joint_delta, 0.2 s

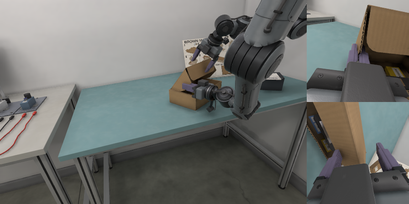R joints 14 24 -54 111 20 -83 -48, 463 -94 188, 52 -5 -85, 85 -8 52, 85. L joints 20 11 -100 58 79 -13 46, 468 46 115, 99 -14 1, -14 -99 -3, 6. Torso joints 593. Base. Camera 61 707 408, 63 -65 -43, -75 -66 -10

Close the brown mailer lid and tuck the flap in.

R477474539493481485477486 L499501499502501501499494 B500500500
